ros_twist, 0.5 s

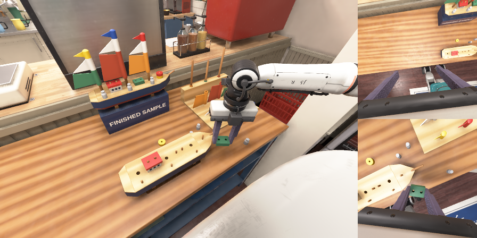R 339 -360 116, 0 0 -100, -55 -83 0, 47. L 433 270 517, 0 0 -100, 0 -100 0, 128. Base. Head -32 44. Camera 139 -44 548, 61 -38 -69, -53 -85 0

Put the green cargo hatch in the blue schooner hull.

right_twist: {linear: {x: 0.080, y: 0.189, z: 0.029}, angular: {x: 0.00, y: 0.00, z: 0.66}}
right_gripper: {position: 0.037}
left_twist: {linear: {x: 0.000, y: 0.000, z: 0.000}, angular: {x: 0.00, y: 0.00, z: 0.00}}
left_gripper: {position: 0.128}
cmd_vel: {linear: {x: 0.000, y: 0.000}, angular: {z: 0.000}}
head: {pan: 0.00, tilt: 0.00}
